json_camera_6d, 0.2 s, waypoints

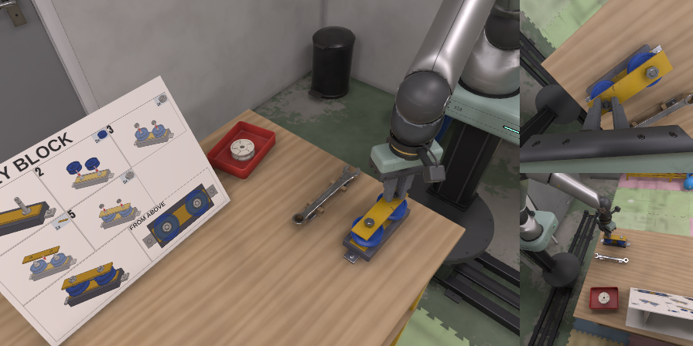R 260 40 751, 6 69 72, -97 21 -12, 16. Camera 662, -6 -69 -72
{"arm": {"position": [0.260, 0.040, 0.751], "rotation": [0.233, 0.694, -0.682, -0.971, 0.210, -0.118], "gripper": 0.016}}

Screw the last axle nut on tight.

{"arm": {"position": [0.260, 0.039, 0.751], "rotation": [0.236, 0.693, -0.681, -0.970, 0.213, -0.120], "gripper": 0.026}}
